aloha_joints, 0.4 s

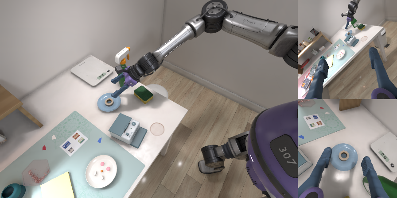R joints 90 55 -115 78 -129 25 57, 692 -430 122, 76 -1 -65, -1 -100 0, 75. L joints 18 39 -6 135 -102 67 -35, 425 142 298, 45 -82 -36, -88 -33 -34, 100. Torso joints 200. Camera 616 71 695, -11 -58 -81, -99 15 2
[0.314, 0.677, -0.103, 2.349, -1.774, 1.169, -0.607, 1.00, 1.565, 0.961, -2.001, 1.364, -2.257, 0.429, 0.987, 0.75, 0.200]

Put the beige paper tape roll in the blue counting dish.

[0.315, 0.677, -0.103, 2.350, -1.775, 1.170, -0.606, 1.00, 1.593, 1.009, -1.993, 1.439, -2.259, 0.467, 0.978, 0.75, 0.200]
